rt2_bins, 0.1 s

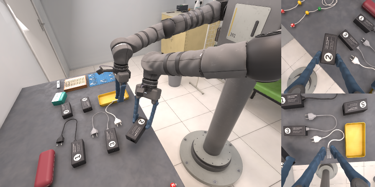R 715 9 105, 20 3 -98, 25 -97 2, 16. L 635 179 86, 31 31 -90, 72 -69 1, 49. Camera 690 587 562, -12 -78 -61, -98 20 -7

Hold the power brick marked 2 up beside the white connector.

0 133 123 135 127 126 112 255 128 115 132 126 127 106 175
